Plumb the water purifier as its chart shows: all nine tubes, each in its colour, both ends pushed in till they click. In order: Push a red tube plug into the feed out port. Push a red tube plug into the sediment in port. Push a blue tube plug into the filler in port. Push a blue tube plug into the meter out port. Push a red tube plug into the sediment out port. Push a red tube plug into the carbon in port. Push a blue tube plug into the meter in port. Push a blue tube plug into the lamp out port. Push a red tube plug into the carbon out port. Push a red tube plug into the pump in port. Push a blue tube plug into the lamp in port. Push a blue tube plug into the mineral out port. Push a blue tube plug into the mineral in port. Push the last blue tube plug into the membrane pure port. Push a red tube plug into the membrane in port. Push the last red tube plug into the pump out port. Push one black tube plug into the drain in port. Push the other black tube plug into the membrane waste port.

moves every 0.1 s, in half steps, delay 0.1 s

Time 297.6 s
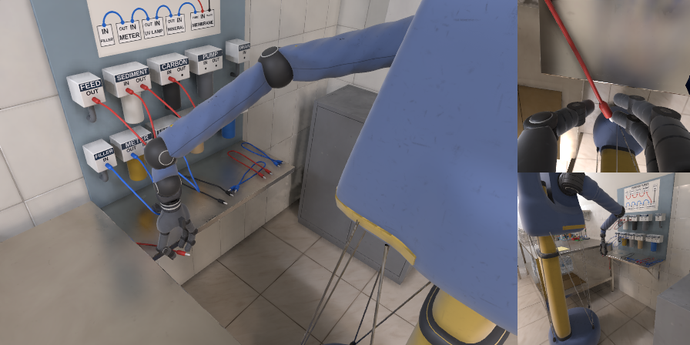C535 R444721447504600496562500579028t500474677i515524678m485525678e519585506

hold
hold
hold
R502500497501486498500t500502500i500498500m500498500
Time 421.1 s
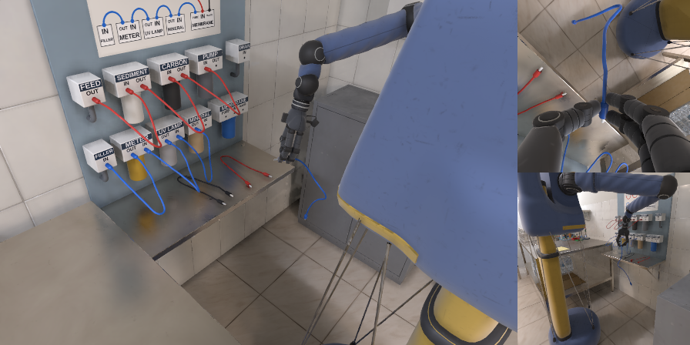C535 R529668512477595479510481402006t500484676i515512678m485515678e642561578

R396492560486546507500e481512499
R397496578487542508500e482514498
R396498586487540508500e478516497
R397496588487538508500e473518497
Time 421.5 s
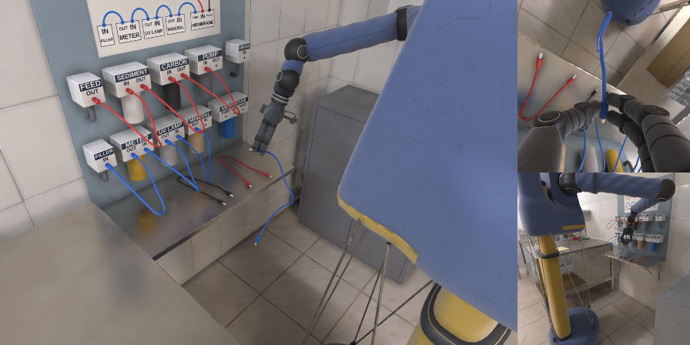C535 R507667525466592478479470407006t500484676i515512678m485515678e636563578

R397496585487538508500e469520496
R399496586487538508500e463522494
R398498583491538506500e453518495
R403498579495538504500
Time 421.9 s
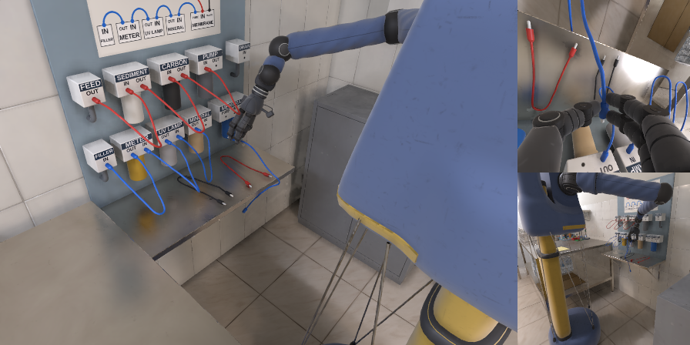C535 R483667545456588480454459421006t500484676i515512678m485515678e625567577

R411496568501532503500
R428496553504526501500
R449494536506520499500
R469494520506514499500
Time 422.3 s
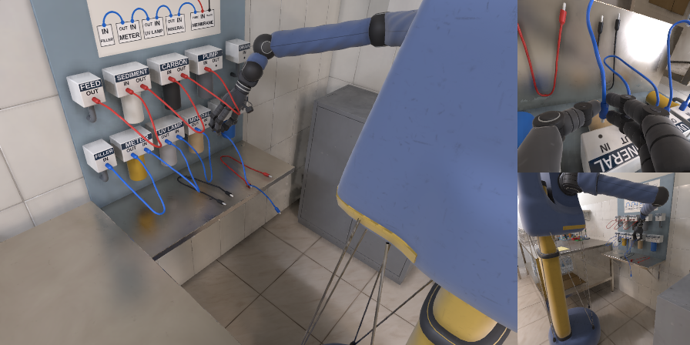C535 R467666557453588489440459431006t500484676i515512678m485515678e614569575

R486496510506506499500t500514494i500489495m500490496
Rt500511496i500491497m500492497
hold
hold
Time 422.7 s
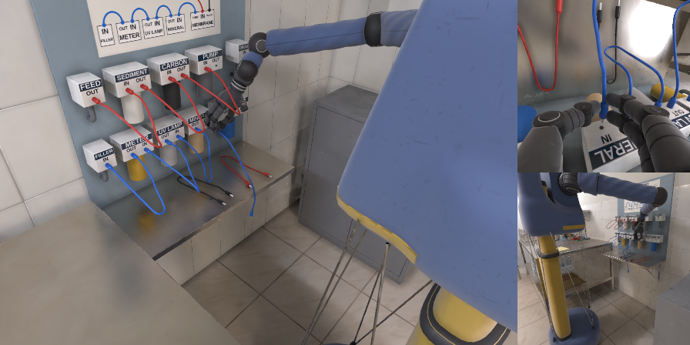C535 R465666558453588492438461432007t500484676i515512678m485515678e612569575

Ri500491496
R499498497
hold
hold
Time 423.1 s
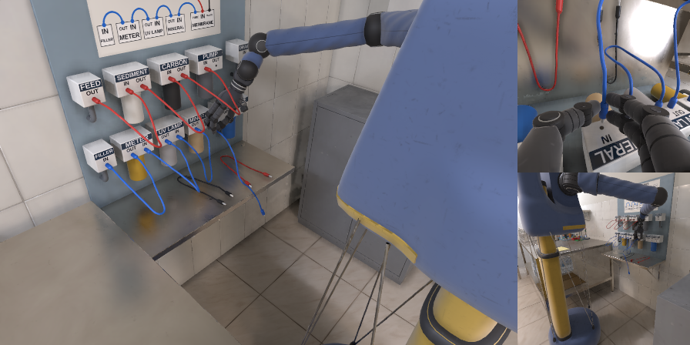C535 R465666558453588492438461432007t500484677i515512678m485515678e611569575

hold
hold
hold
hold
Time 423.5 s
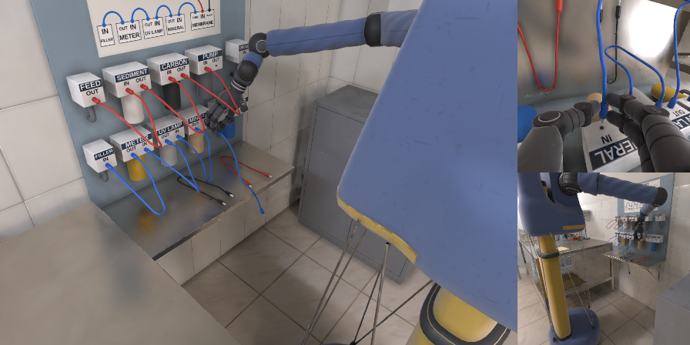C535 R465666558453588492438461432007t500484677i515512678m485515678e611569575

hold
hold
hold
hold
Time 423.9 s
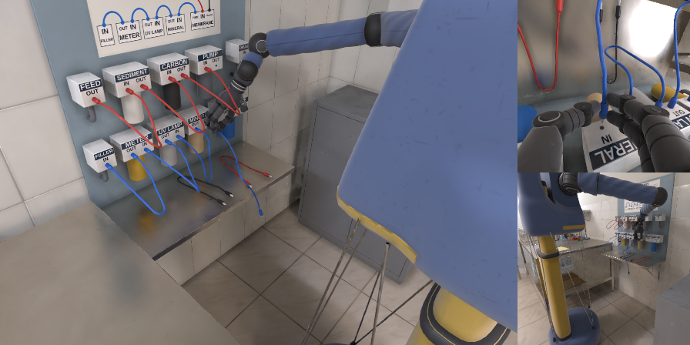C535 R465666558453588492438461432007t500484677i515512678m485515678e612569575

R497498501
R492496504
R491496506498498499500
R491496506
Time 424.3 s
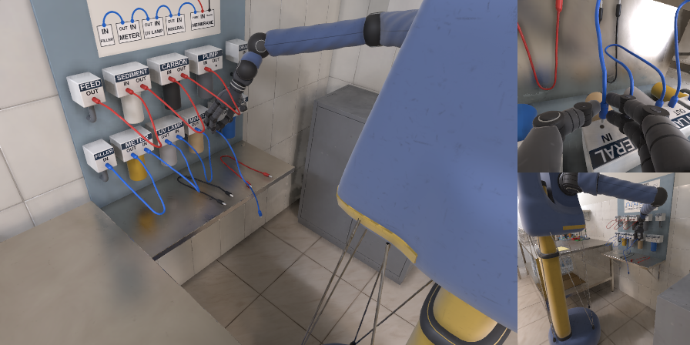C535 R464666559453588492438461432007t500484677i515512678m485515678e611569575

R493498503
R494496501
R495496504
R492496504
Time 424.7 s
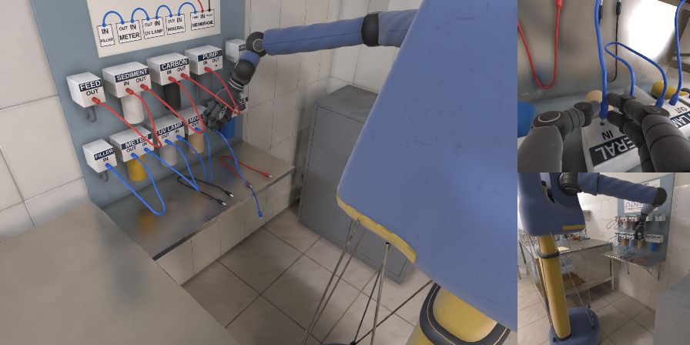C535 R463666561454588491438461432007t500484677i515512678m485515678e609569575

R492498504e488494499
R492496504
R493496503
Rt500513495i500490496m500490497
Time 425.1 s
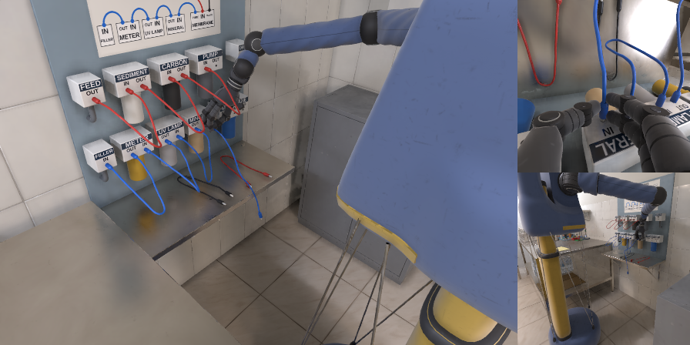C535 R462666562454588491438461432007t500484677i515512678m485515678e608568575

Rt500514494i500488495m500489496
Rt500516493i500487495m500488496
hold
hold
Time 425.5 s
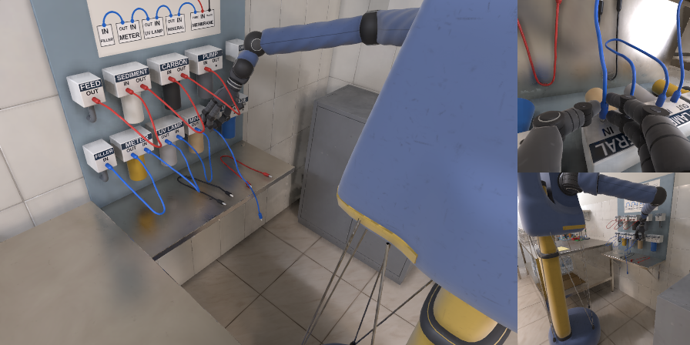C535 R462666562454588491438461432006t500484676i515512678m485514678e607568574

R496496502
R495496504
Rt500510495i500493496m500493497
Rt500500498i500503498m500501499
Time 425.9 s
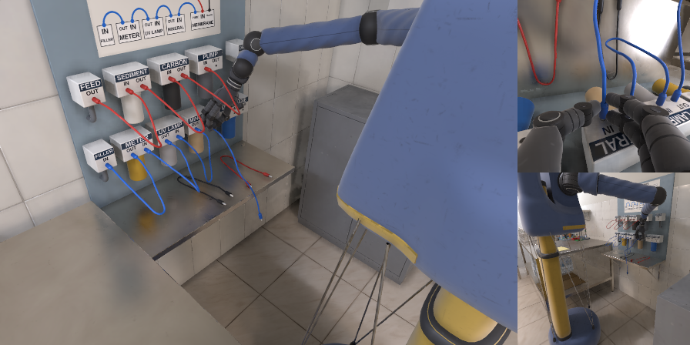C535 R461666563454588491438461432007t500484676i515512678m485515678e607568574

Rt500493500i500510500m500507500
Rt500492501i500510501m500508501
Rt500493501i500508501
Rt500497500m500503500
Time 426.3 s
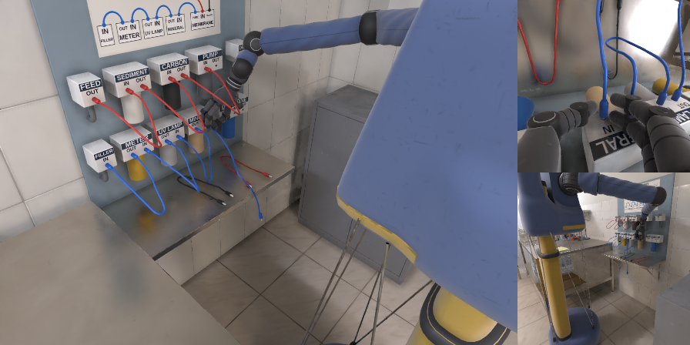C535 R461666563454588491438461432021t500478676i515520678m485521678e607568574

Ri500501500
R501498496
R508500488502498501500
R512502482t500503500i500495500m500496500
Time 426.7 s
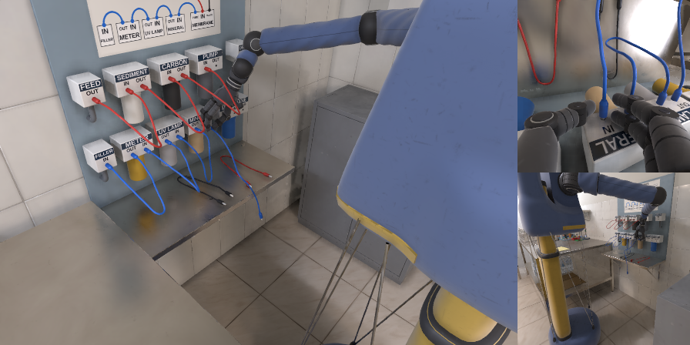C535 R461666563454588491438461432024t500476676i515523678m485523678e607568574

R512502486t500504500
Ri500494499m500496500
Rt500504500i500494499m500495500
Rt500504500i500495500
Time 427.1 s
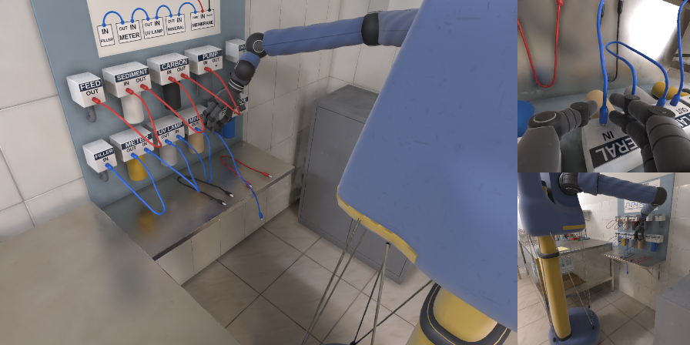C535 R463667561453588491439461431014t500480676i515516678m485518678e609569575

Rt500504500i500496500m500495500
Rt500504500i500496500m500501500
Rt500504500i500495500m500501500
Rt500499500
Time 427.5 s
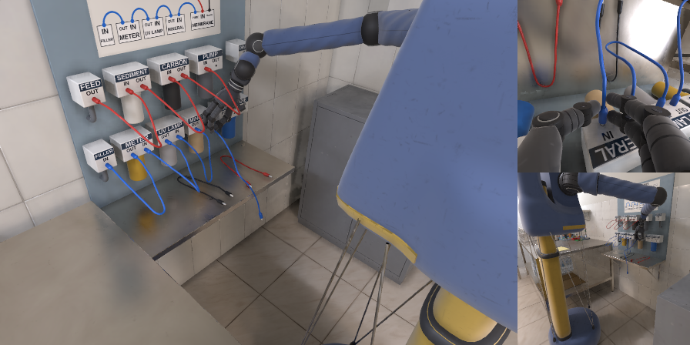C535 R463667561453588491439461431008t500484677i515512678m485517678e609568575

Ri500495500
Ri500494500
Ri500494500
Ri500493499
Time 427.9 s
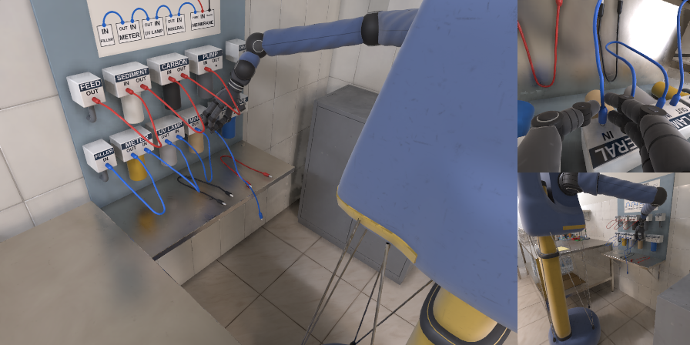C535 R463667561453588491439461431008t500482677i515509679m485517678e609569575

Rt500506498i500494497m500495498
Rt500512496i500491495m500491497
Rt500516493i500488493m500488495
Rm500489496
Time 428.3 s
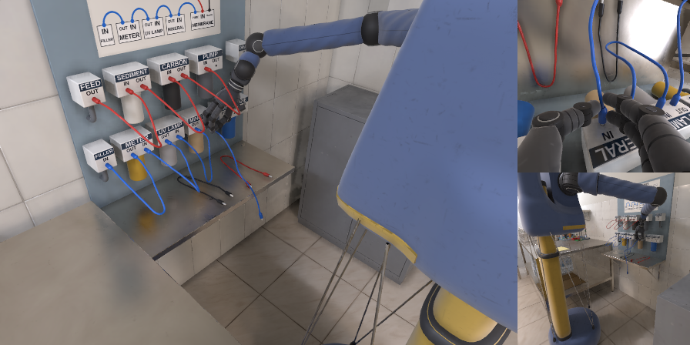C535 R463667561454588491439461431004t500484676i515507678m485515677e609569575

hold
Rt500514494i500488495
hold
hold
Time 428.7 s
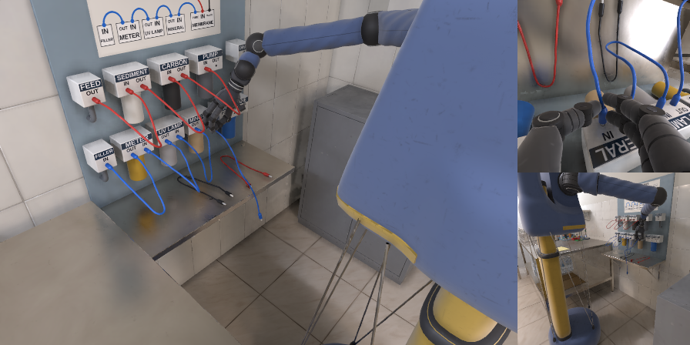C535 R463667561453588491439461431003t500485676i515507678m485514677e609569575

hold
hold
hold
hold
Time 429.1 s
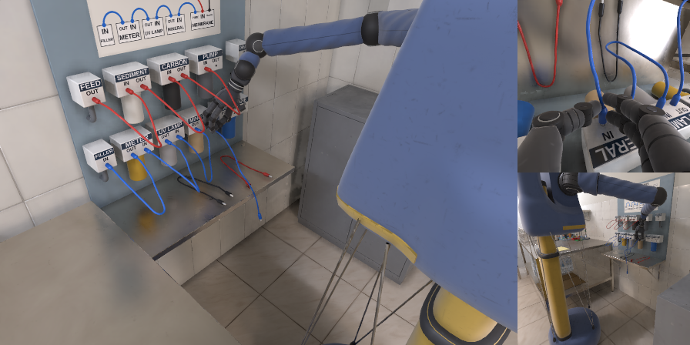C535 R463667561453588491439461431003t500485676i515507678m485514677e609569575

hold
hold
R497494498493502493500
R496490499486504485500
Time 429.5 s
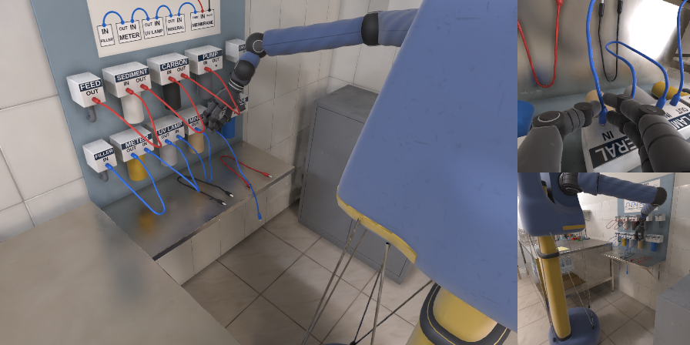C535 R463667561454588491439461431003t500485676i515507678m485514677e609569575

R492490502489504488500
R488494507
R489496509
R488496511
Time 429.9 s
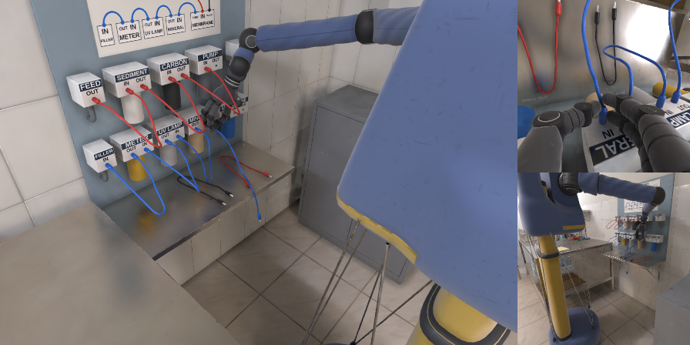C535 R462666562460590486435461435003t500485676i515506678m485514677e603567574

hold
R491498506
hold
hold
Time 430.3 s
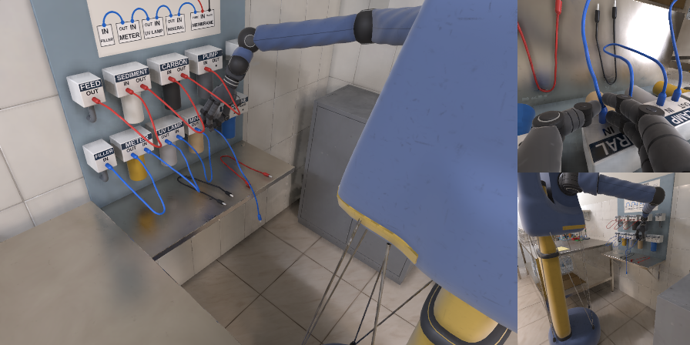C535 R461666562460590486435461435003t500485676i515506678m485514677e602567573

hold
R498496499
R503496495
R503498495500500500500t500508496i500496497m500495498
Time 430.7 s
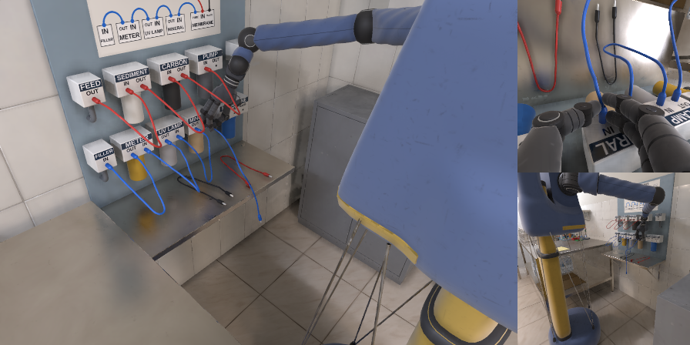C535 R461666562460590486435461435003t500485676i515506678m485514677e602567574

Rt500498499i500508499m500503500
Rt500491501i500516500m500509501
Rt500490501i500516500m500510501
Rt500491501i500512501m500508501
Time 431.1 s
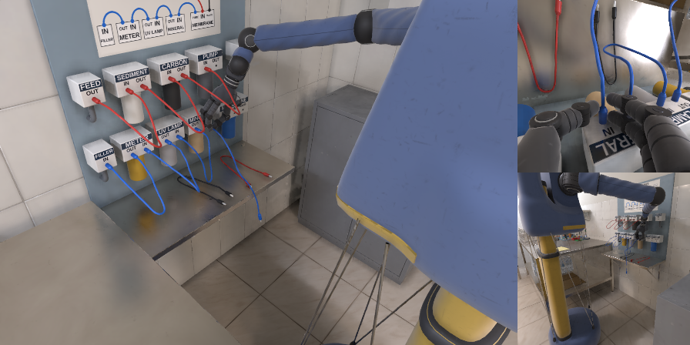C535 R461666562460590486435461435020t500478676i515519678m485521678e603567574

Rt500496500i500505500m500503500
Rt500499500i500501500
hold
hold
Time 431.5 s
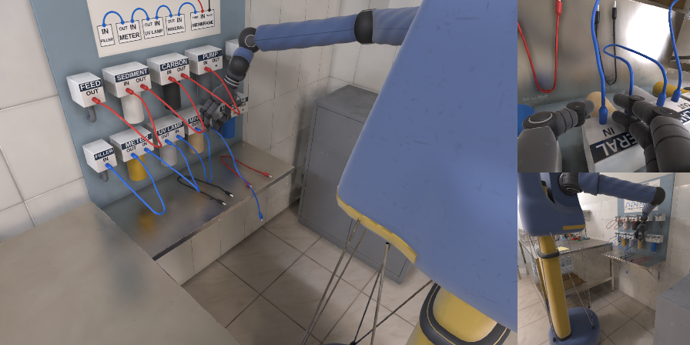C535 R461666562460590486435461435028t500474676i515524678m485524678e603567574

hold
hold
hold
R509488494i500501500m500501500
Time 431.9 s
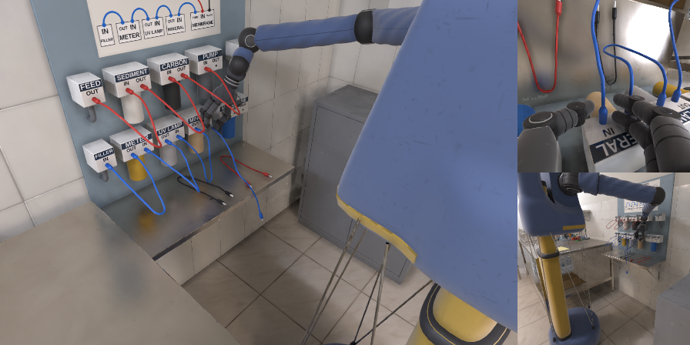C535 R461666562460590486435461435028t500474676i515524678m485524678e603567574

R520478492500502500500t500498500i500502500m500502500
R543472486492508502500
R565478479483518503500t500497500i500503500m500503500
R593492473472528505500e617526509
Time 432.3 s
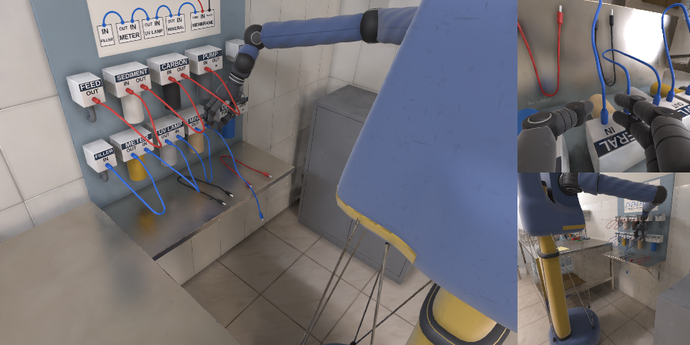C535 R470662560458589484431457442032t500472676i515526678m485526678e614567576

R607506466464538507500t500498500i500503500m500503500e641538501
R618520461457544510500e664550490
R620528458453548509500t500498500i500502500m500502500
R620532458452548511500
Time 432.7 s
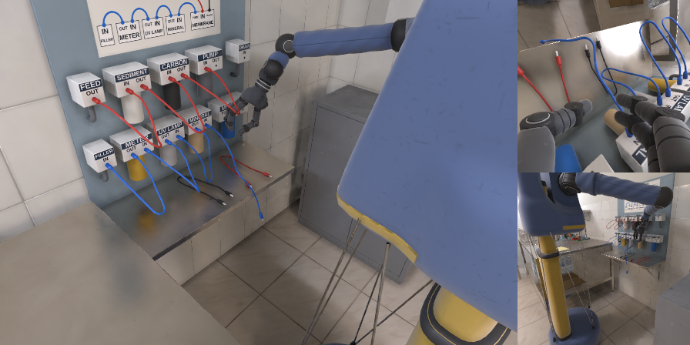C535 R490664553448582476422443474036t500470677i515529678m485529678e637573576

R617534459452548511500t500498500i500502500m500502500
R613540458452548511500e661526452
R600548459454548510500i500501500m500501500e638512453
R581566458456546509500e611518454
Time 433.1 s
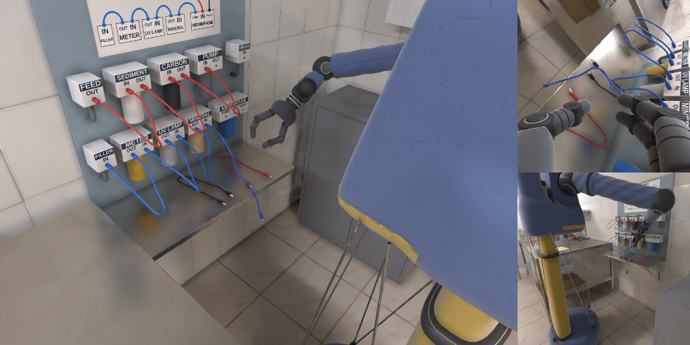C535 R516673544432568472426438527040t500468677i515531678m485531678e678581565

R564580459458544508500e582534454
R547600459458544508500e559552453
R537614460458544508500e540568452
R531622458459546506500e527578449
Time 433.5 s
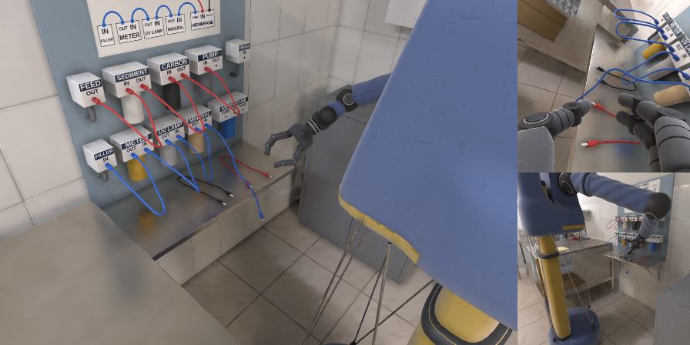C535 R526692536421557476444449565040t500468677i515531678m485531678e690591556

R532622456458546505500e520584446
R529622457459546506500e513588441
R524622461461544505500e505592438
R511622469462542503500e491596438
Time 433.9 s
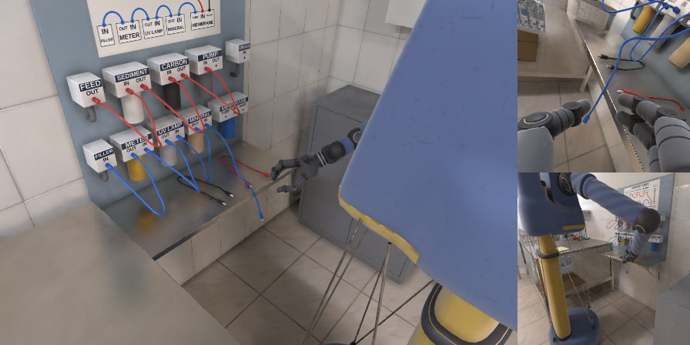C535 R531714529415550485466469589040t500468677i515531678m485531678e693604548

R496620481464538503500e478598439
R482610490468532500500e465590448
R473598497474524499500e458578455
R473570504481516499500e461556469
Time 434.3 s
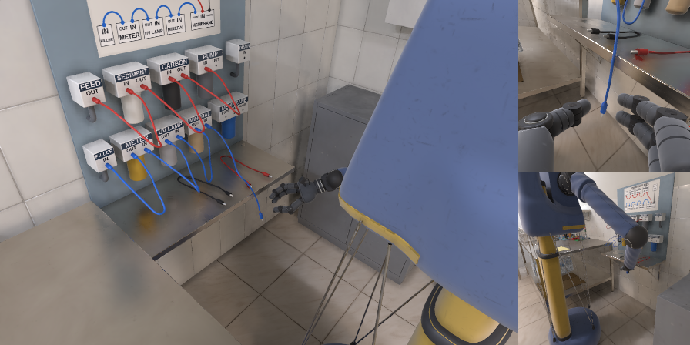C535 R529740526411546494491495599040t500468677i515531678m485531678e686626535

R482546502488512499500e473536479
R492522502e488518489
hold
hold
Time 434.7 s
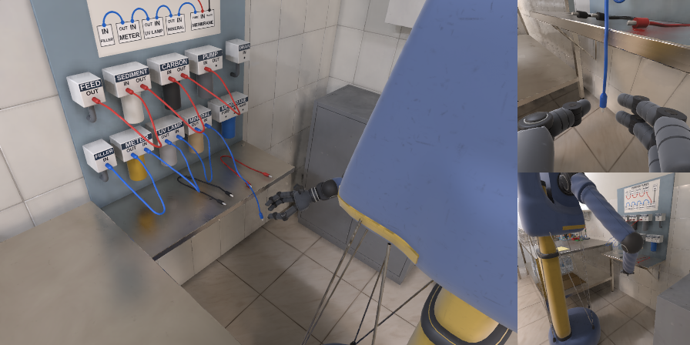C535 R527747527411546496496501600040t500468677i515531678m485531678e683631532

hold
R495502497t500501500i500499500m500499500
R488506497499500497500t500503499i500498499m500498499
R476510496t500503500i500497500m500497500
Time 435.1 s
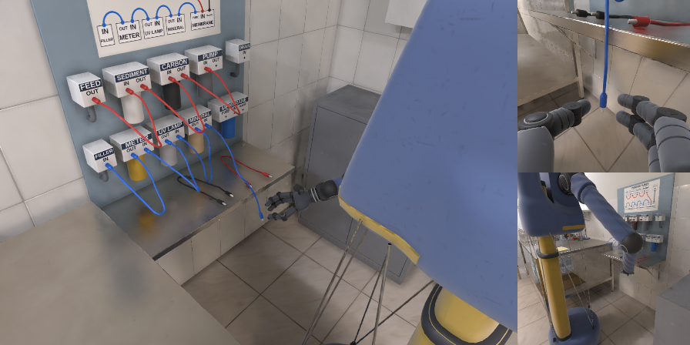C535 R526747527411546497496500600040t500468677i515530678m485530678e682632532

R468512498499500497500t500502500i500499500m500498500
R466512496t500504499i500497499m500496499
R468510498t500504500i500496500m500495500
R478508497
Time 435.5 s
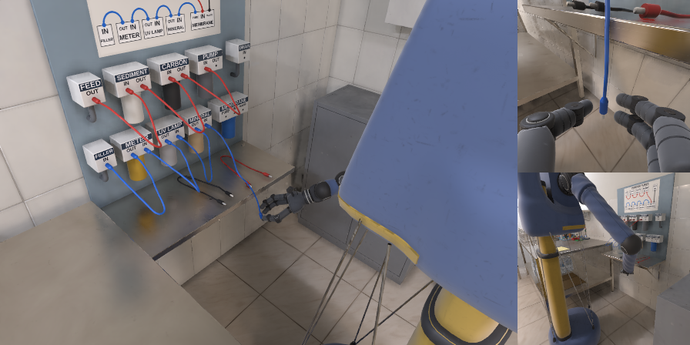C535 R519751526412547496496501600031t500473676i515527677m485526677e676636530

R488504497t500503501i500497501m500497501
R495502497t500504501i500496501m500496501
R498498499t500504500i500496500m500495500
Rt500505500i500495500m500494500
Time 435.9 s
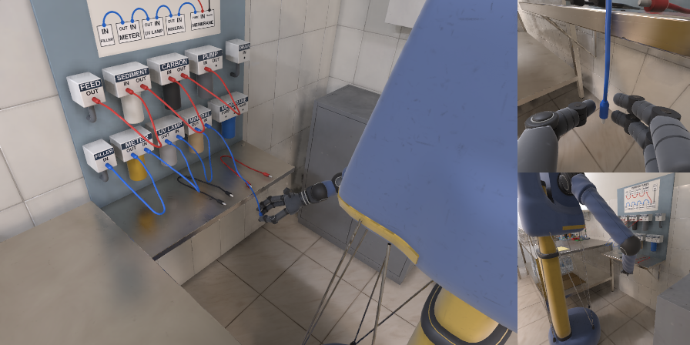C535 R517752526412548496496501600022t500477677i515523678m485521678e674637530

Rt500505500i500495500m500494500
Rt500505500i500495500m500495500
Rt500505500i500495500m500494500
Rt500501500i500495500m500499500
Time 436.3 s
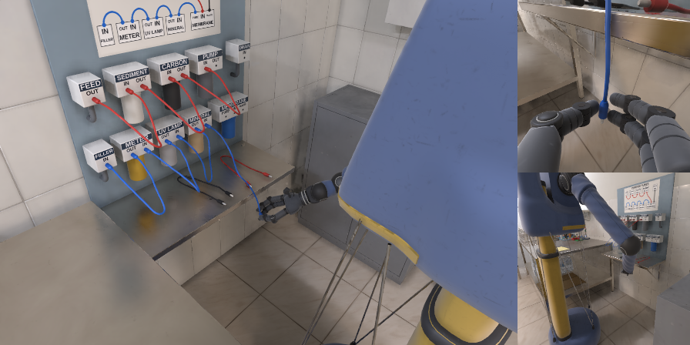C535 R517752526412548496496501600012t500482677i515517678m485516679e674637530

Ri500495500
Ri500495500
Ri500498500m500499499
Rt500506498i500497498m500495498
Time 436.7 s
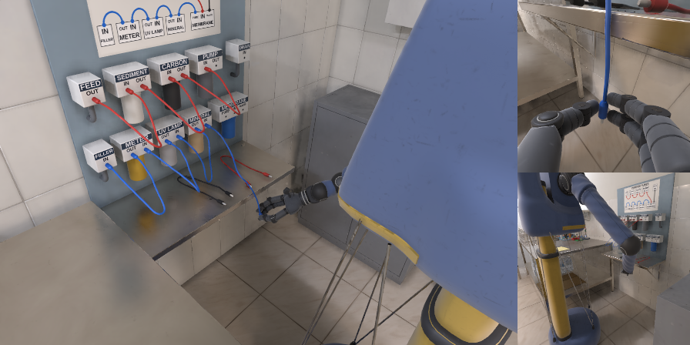C535 R517752526412548496496501600011t500481677i515513679m485516679e674637530

R501498498t500510496i500494497m500492497
Rt500513495i500492496m500490496
Ri500492497
hold
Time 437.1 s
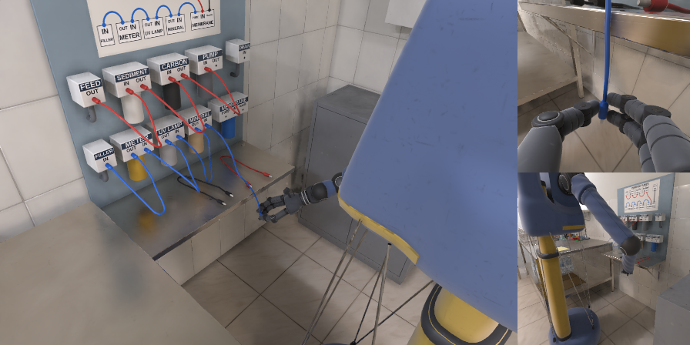C535 R517752526412548496496501600008t500483677i515513678m485515678e674637530

hold
R507484497506496499500t500515494i500490496m500488496
R514468497514488500500t500516493i500489495m500487495
R525444495526478501500e524448540
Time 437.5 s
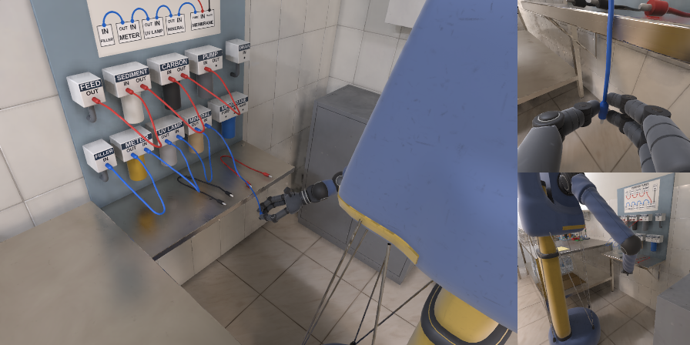C535 R518750526412548496494498600007t500484676i515513678m485515678e675636531

R536424493538466501500
R542400495548458501500
R546388497553450500500
R533382508554446498500e530386571
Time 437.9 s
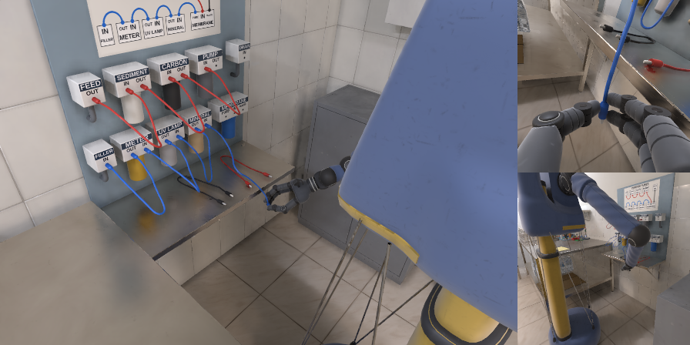C535 R527731525415551487466466588007t500484676i515513678m485515678e685617543

R513386523554444495500e513392567
R490386544553440493500e502420550
R474390557553440490500e493454532
R462388566551440489500e474478524
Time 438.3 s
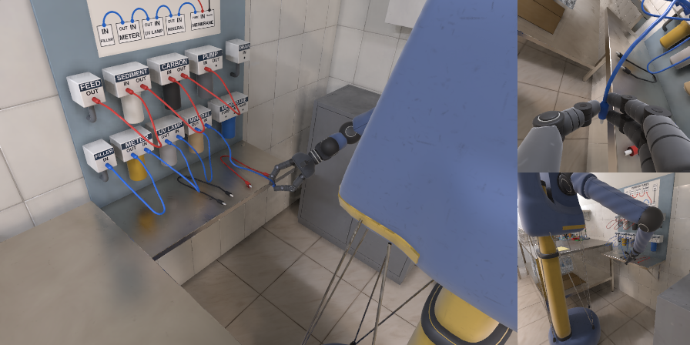C535 R528711532423560477439443555007t500484676i515513678m485515678e687602552

R460390567551440486500e455492523
R460398562548444486500e441504523
R464408557544450489500e431498528
R459414557541452489500e418480539
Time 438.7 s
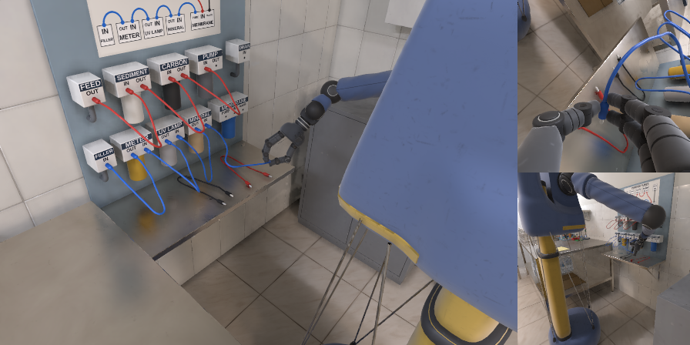C535 R520689547440575473422437499007t500484676i515513678m485515678e677599558

R451418559539454488500e404462549
R441426562539456488500e392458550
R425434568538458490500e380458545
R413446569536462490500e369462537
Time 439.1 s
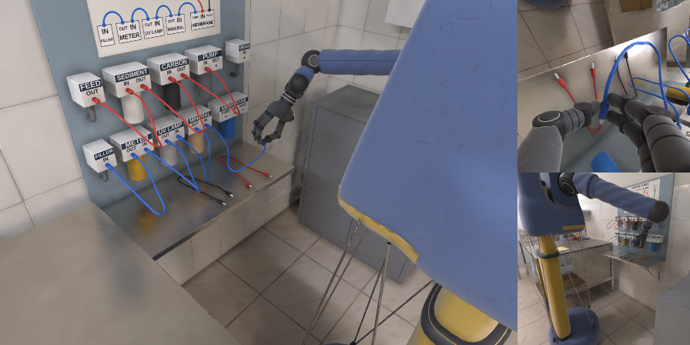C535 R511676559451584478424446463007t500484676i515513678m485515678e662593565

R405454569533466491500e366464530
R408464565529468493500e373464523
R420472557523474494500
R437478544519482496500
